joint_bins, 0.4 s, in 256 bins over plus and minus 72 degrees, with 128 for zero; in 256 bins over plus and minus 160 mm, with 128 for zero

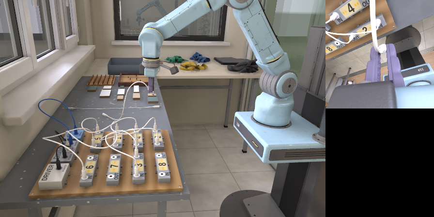R joints -14 31 -15 95 -9 64 -7, 588 27 205, 2 -1 -100, -26 -97 1, 10. Torso joints 469. Camera 641 968 500, -10 -92 -37, -99 10 2

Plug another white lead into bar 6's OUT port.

106 143 118 114 130 100 168 2 128
